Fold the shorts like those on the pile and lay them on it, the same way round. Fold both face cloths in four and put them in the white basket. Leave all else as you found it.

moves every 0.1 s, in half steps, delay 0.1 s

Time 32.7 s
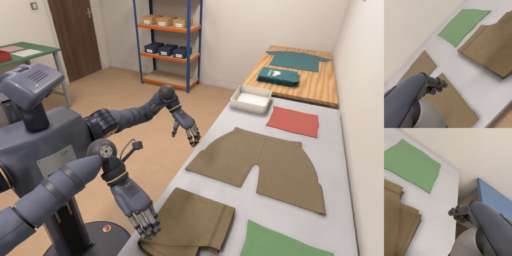C533 R466650358500600500580500440096t515488623i521606624m504606625r487607622l472604602e394619313 L492661472500600500420500560096t515512623i521394624m504394625r487393622l472396602e438665535

hold
L506492506501496499500
L516480512503490494500
L524470521506486491500
L529464525506482491500
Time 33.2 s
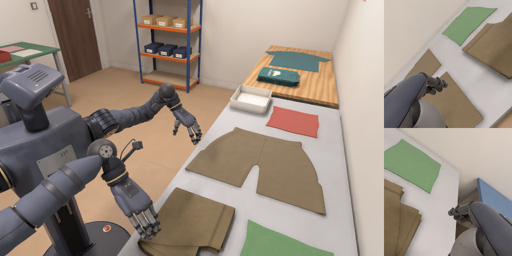C533 R466650358500600500580500440096t515488623i521606624m504606625r487607622l472604602e394619313 L495658474503600502416501555096t515512623i521394624m504394625r487393622l472396602e440663535

L532460528505480489500
L537456531507478487500
L540452533508476486500
L543448536508474486500
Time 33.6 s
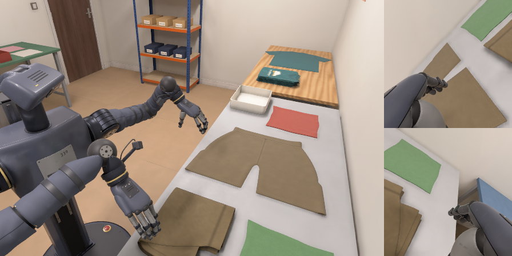C533 R466650358500600500580500440096t515488623i521606624m504606625r487607622l472604602e394619313 L504648481511599508409507540096t515512623i521394624m504394625r487393622l472396602e445658535

L544446537510472484500
L547444537510472484500
L549442539510472484500
L550440540510470481500
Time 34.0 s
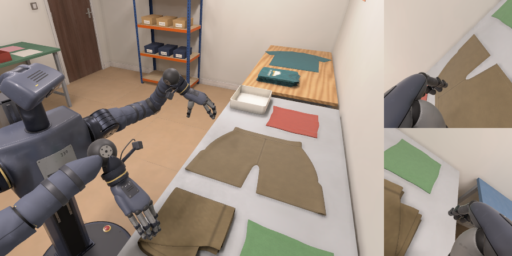C533 R466650358500600500580500440096t515488623i521606624m504606625r487607622l472604602e394619313 L514636490519597518403515521096t515512623i521394624m504394625r487393622l472396602e450650533

L550440540510470481500
L549442539511470483500
L547444537510472484500
L547448537510472484500
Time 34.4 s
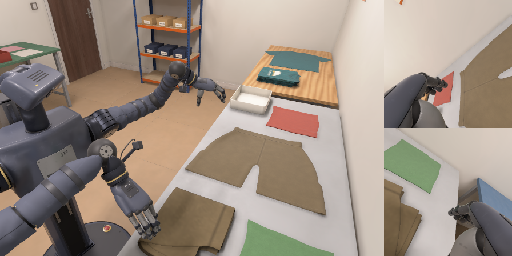C533 R466650358500600500580500440096t515488623i521606624m504606625r487607622l472604602e394619313 L525623499526592529404527501096t515512623i521394624m504394625r487393622l472396602e456641531

L546450536510474484500
L542452532510476484500
L537456531508478486500
L534460528507480487500
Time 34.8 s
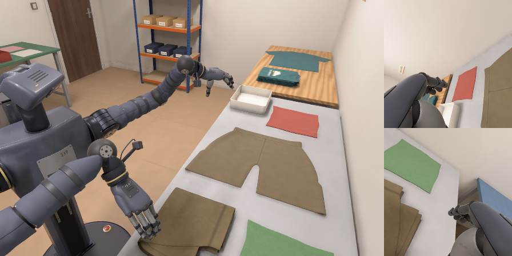C533 R466650358500600500580500440096t515488623i521606624m504606625r487607622l472604602e394619313 L535613507529587540408537485096t515512623i521394624m504394625r487393622l472396602e460634528

L530464524507482490500
L527470521506484491500
L519480515504488493500
hold
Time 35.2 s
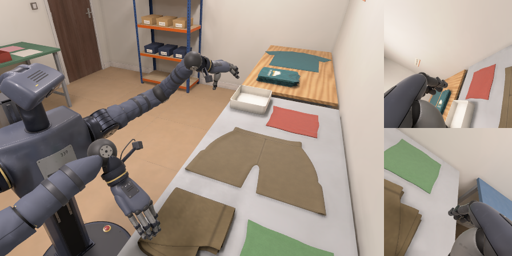C533 R466650358500600500580500440096t515488623i521606624m504606625r487607622l472604602e394619313 L541606512529584546413543476096t515512623i521394624m504394625r487393622l472396602e462630525

L500498500
hold
hold
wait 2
L500504497500502500500
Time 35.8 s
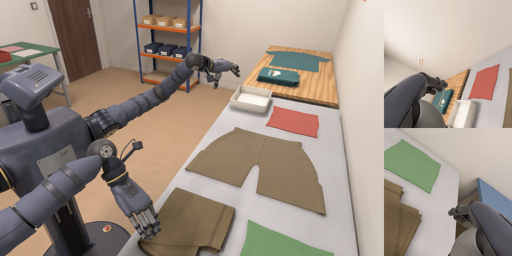C533 R466650358500600500580500440096t515488623i521606624m504606625r487607622l472604602e394619313 L541606512529583547413544476096t515512623i521394624m504394625r487393622l472396602e462629525

L501506496500504500500
L501508493500504503500
L500510492500504503500
L501514490499506501500
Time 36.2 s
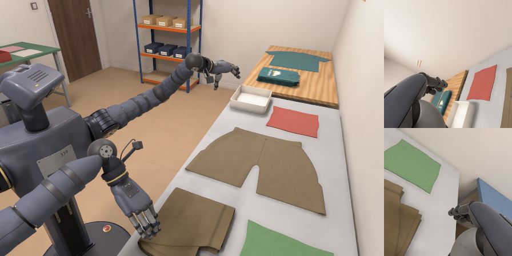C533 R466650358500600500580500440096t515488623i521606624m504606625r487607622l472604602e394619313 L541608510530584546412543479096t515512623i521394624m504394625r487393622l472396602e462630525

L503518489497508503500
L504520484499508504500
L504522482499508504500
L502526477497510506500
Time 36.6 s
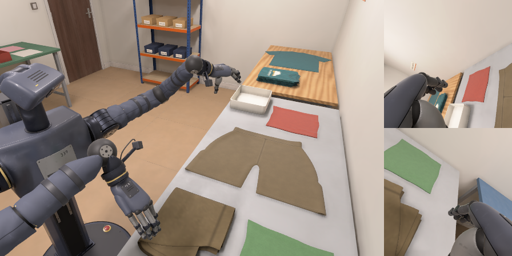C533 R466650358500600500580500440096t515488623i521606624m504606625r487607622l472604602e394619313 L542612507530585543410540483096t515512623i521394624m504394625r487393622l472396602e462632526

L501530476497512506500
L501534473494514506500
L502538469493514507500
L502540463494514509500
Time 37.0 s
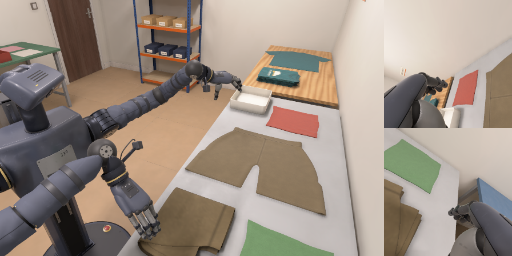C533 R466650358500600500580500440096t515488623i521606624m504606625r487607622l472604602e394619313 L542620501530588537407535491096t515512623i521394624m504394625r487393622l472396602e461634527

L501542459494516509500
L499544455492518509500
L498544451492518509500e496508501
L496546446493518510500e500504500
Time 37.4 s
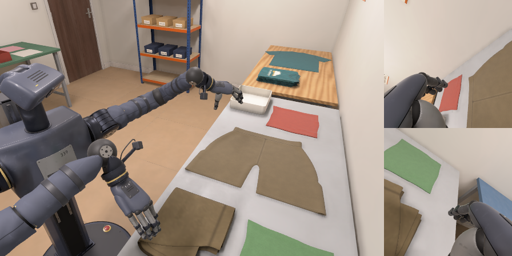C533 R466650358500600500580500440096t515488623i521606624m504606625r487607622l472604602e394619313 L542629491528591529404529501096t515512623i521394624m504394625r487393622l472396602e460636528

L493546441492520511500e501502501
L490544435490520510500e501502499
L486542434490522510500e503500497
L483542431492522511500e503496497
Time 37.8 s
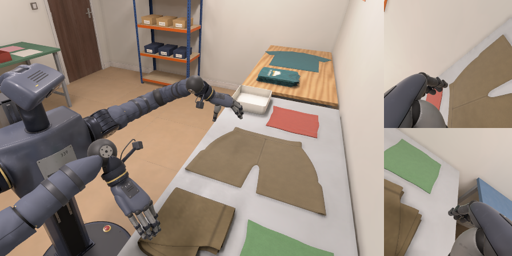C533 R466650358500600500580500440096t515488623i521606624m504606625r487607622l472604602e394620313 L540640477524595520403522515096t515512623i521394624m504394625r487393622l472396602e460636527

L482540430492522511500e504492496
L478538428492522511500e506492494
L476534430492522511500e507490493
L473532430492520511500
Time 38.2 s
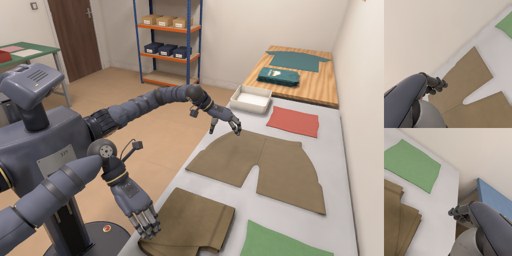C533 R466650358500600500580500440096t515488623i521606624m504606625r487607622l472604602e395619313 L535648461518598511406514529096t515512623i521394624m504394625r487393622l472396602e462634526

L471528433493520510500
L469526437493520510500
L468522441493518510500
L467520445496518510500e503474491
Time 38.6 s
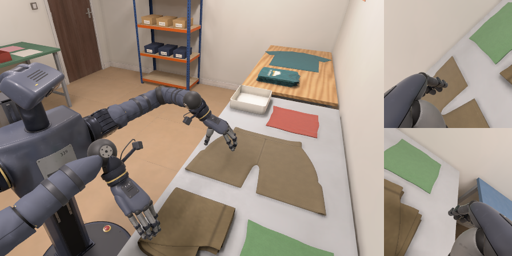C533 R466650358500600500580500440096t515488623i521606624m504606625r487607622l472604602e394619313 L529654447512599504410509542096t515512623i521394624m504394625r487393622l472396602e464631524

L468518450497516509500e496444496
L468514452496514507500
L465516458497514509500
L470516465497512509500
